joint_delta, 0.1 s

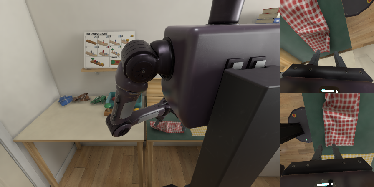R joints 45 37 -89 104 -69 -40 71, 307 -111 852, 0 0 -100, 98 -21 0, 33. L joints 13 20 -66 99 17 -94 -86, 369 50 872, 23 25 -94, -73 69 1, 46. Torso joints 885. Base. Camera -291 289 1482, 86 -16 -48, -19 -98 -2

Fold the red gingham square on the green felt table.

R497500498494509499492500 L497499503492499508499500 B500500500
